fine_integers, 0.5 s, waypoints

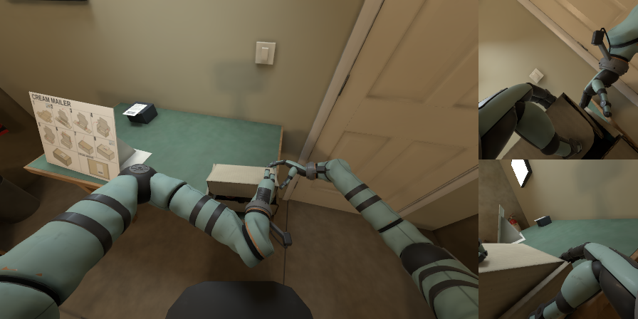R 502 -133 66, -36 83 -42, 92 40 0, 81, tips 13 -11 103, 17 85 105, 3 90 105. L 421 -89 125, 62 -16 -77, -74 19 -64, 54, tips 13 -4 104, 18 -70 105, 3 -70 105. Base. Head 0 40. Camera 149 -1 555, 67 0 -74, 0 -100 0
50244,-13294,6607,-11461,-17463,-7316,8060,1325,-1052,10286,1716,8469,10492,338,8954,10492,42124,-8915,12483,-15988,20701,-7532,5354,1250,-398,10385,1767,-6985,10539,344,-7040,10508,0,0,0,-2,6995

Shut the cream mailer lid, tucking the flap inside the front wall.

50167,-13251,6558,-11419,-17486,-7286,7002,1317,-1054,10284,1800,7353,10682,344,8939,10495,42281,-8937,10759,-17026,22041,-5600,3936,1278,-1295,10444,1764,-6999,10539,348,-7028,10531,2,-25,0,-11,6994
